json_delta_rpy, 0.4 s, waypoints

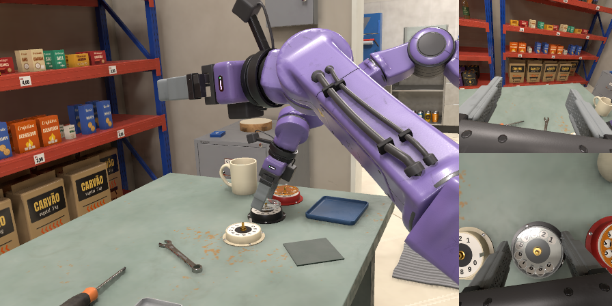R 679 -109 48, 40 7 -91, 16 -99 0, 74. L 550 303 381, 97 -24 -10, -24 -97 -5, 94. Camera 169 807 444, 53 -81 -25, -84 -53 -6

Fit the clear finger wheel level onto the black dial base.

{"right": {"position": {"x": 0.2, "y": 0.1, "z": -6.3}, "grip": 0.68}, "left": {"position": {"x": -0.2, "y": -0.2, "z": 0.2}}}
